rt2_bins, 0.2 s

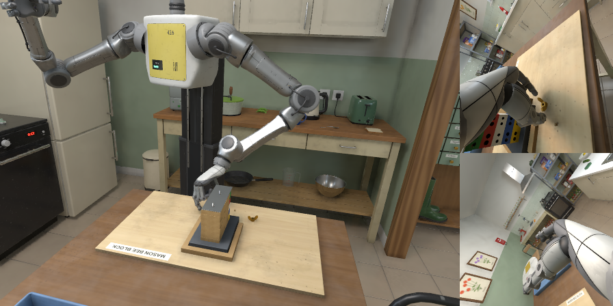R 556 -81 1474, 5 100 -3, 98 -6 -18, 104, tips 9 -10 133, 25 112 135, 7 113 135, -11 113 131. L 281 352 822, 16 27 -95, -86 51 0, 29, tips 13 -20 134, 16 -82 136, 7 -47 80, -11 -43 71. Camera 1005 912 1370, -78 -51 -35, -56 83 4

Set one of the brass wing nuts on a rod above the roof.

0 128 128 128 128 128 128 0 128 128 128 128 128 128 128 128 128 128 128 128 128 128 123 128 128 128 185 128 128 128 128 128 128 128 128 128 128 128 128
